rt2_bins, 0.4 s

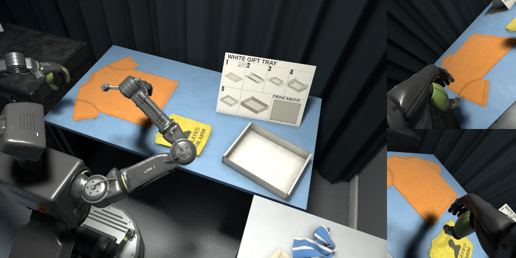R 464 -158 1011, 8 1 -100, 95 29 7, 35, tips 15 22 124, 21 72 126, 4 72 126, -12 72 121, -27 74 109. L 427 220 1011, 8 -2 -100, -96 25 -8, 43, tips 15 -18 124, 21 -76 126, 4 -77 125, -12 -77 121, -28 -79 110. Base. Camera -270 -669 1892, 59 21 -78, 36 -93 1

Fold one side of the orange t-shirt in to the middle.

0 143 132 82 127 135 164 149 128 128 128 128 128 128 128 128 128 128 128 128 128 128 128 129 121 83 129 134 130 134 128 128 128 128 128 128 128 128 128 128 128 128 128 128 128 128 128 128
